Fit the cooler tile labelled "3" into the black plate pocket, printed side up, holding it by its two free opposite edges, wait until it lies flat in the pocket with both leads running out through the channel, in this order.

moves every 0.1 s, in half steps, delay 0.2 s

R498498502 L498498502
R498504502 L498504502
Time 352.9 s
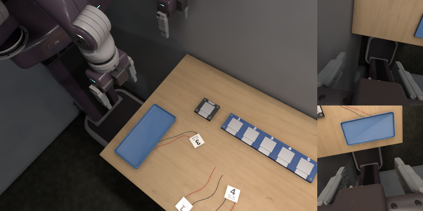C562 R459635330501600500437500422094e416526350 L498644397499600500437500422094e473525416

R498516502e500518500 L498516500e500518500
R498532500e500536500 L498532500e498536500
R498546500e500546498 L498544500e500546500
R498552502e507550497 L498552502e507550495
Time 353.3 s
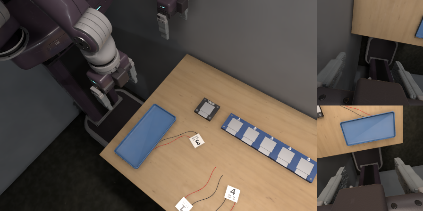C562 R459639330501600500437500422094e417530350 L498648397499600500437500422094e473529416

R498548502e504546499 L498548502e505548497
R498542502e500544500 L498542502e502544498
R498540502e500542500 L498538500e500542500
R498534502e498540502 L498534502e498540502
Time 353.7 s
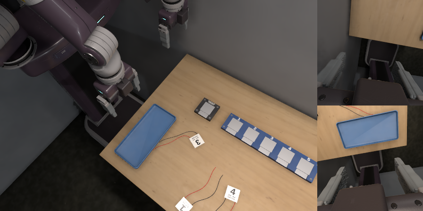C562 R459650330500600500437500422094e417540349 L498659397499600500437500422094e474539415

R498522500e493532503 L498524502e493530507
R498508500
hold
hold
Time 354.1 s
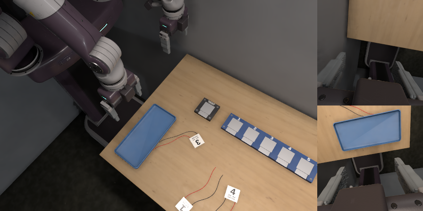C562 R459655330501600500437500422094e416547350 L498664397499600500437500422094e473545416

hold
hold
L501502484500502500497
L505504464498504498492
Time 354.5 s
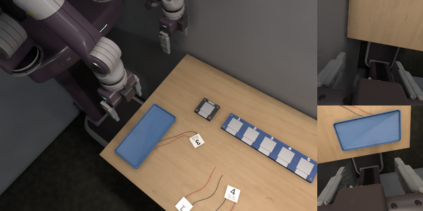C562 R459655330501600500437500422094e416546350 L498664397499600500437500422094e473545416

L509508445498508498500
L510512429498512498494
L513518413498514498500
L515520405496514497493
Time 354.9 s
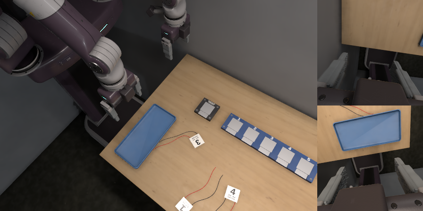C562 R459655330501600500437500422094e416546350 L500666386500600500433500426080e474549409

L513522403496514497500
L515522403495514497493
L516524401495514497500
L515526403496514497494
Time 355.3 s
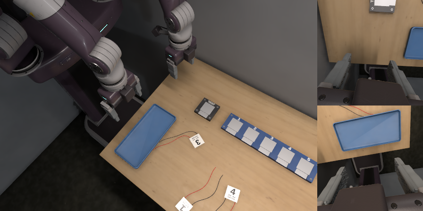C562 R459655330501600500437500422094e416546350 L503671368502600499427501432066e476555400

L515528403496514497500
L515530405495514497500
L515532405495514497500
L516534407495514497500
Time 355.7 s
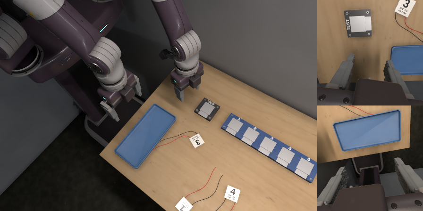C562 R459655330501600500437500422094e416546350 L507677344503600497419501441060e478570386

L516538409495514497500
L515542413494514499497
L513546425494514499497
L509544443495512497500
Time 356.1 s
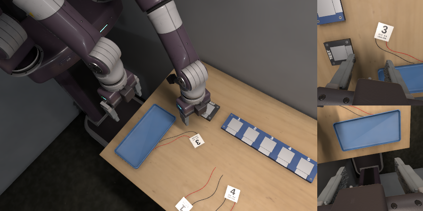C562 R459655330501600500437500422094e416546350 L509684327504600495414500448059e479582378

L505538466
L503528484496504497500
L501516494
L500504500498502500500
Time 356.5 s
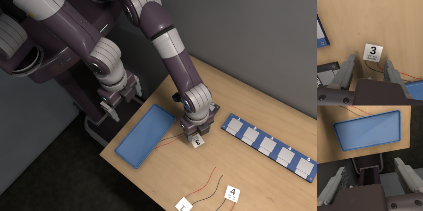C562 R459655330501600500437500422094e416546350 L511694316504600492411500455057e479602372

hold
hold
hold
hold
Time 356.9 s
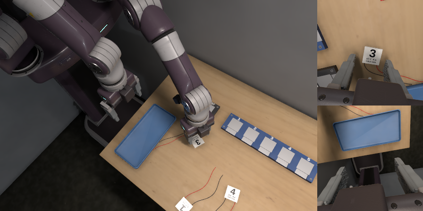C562 R459655330501600500437500422094e416546350 L511695316504600492410500456057e479603372

hold
L497496504
hold
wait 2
L498500502
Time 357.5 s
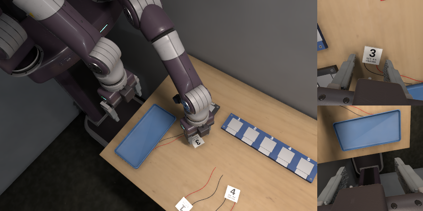C562 R459655330501600500437500422094e416546350 L511695316504600491410500456057e479602372

L498504498
L497506495
L495506495
L495506495500498500500
L497506493
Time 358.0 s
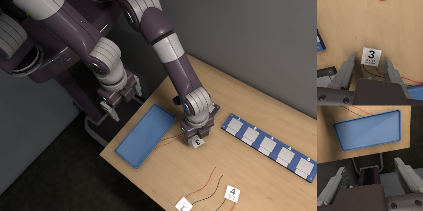C562 R459655330501600500437500422094e416546350 L511696315504600492410500456057e479605372

L496508497
L498508500500500500500
L498510502
L500510502
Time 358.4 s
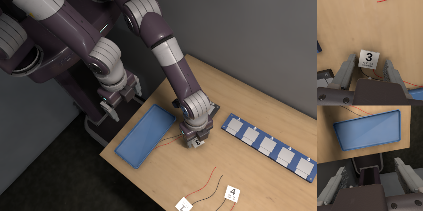C562 R459655330501600500437500422094e416546350 L510698313504600492411500455057e478607372

L500508502
L499508504
L498508502
L498510502
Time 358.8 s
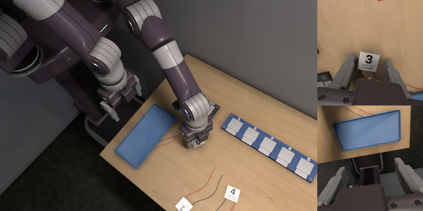C562 R459655330501600500437500422094e416546350 L510700313504600492411500455057e478610371

L498510502
L499510504
L500498502
hold
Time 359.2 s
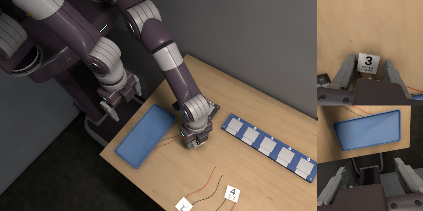C562 R459655330501600500437500422094e416546350 L510702313504600492411500455057e478613372

L500498502
hold
hold
hold
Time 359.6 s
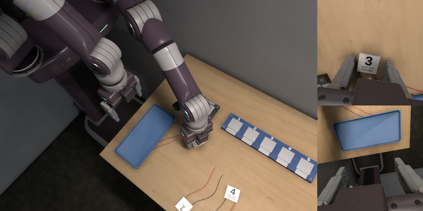C562 R459655330501600500437500422094e416546350 L510702313504600492411500455057e478612372

L498496502500500500494
L500496502500500500487
hold
L497498504500500500491
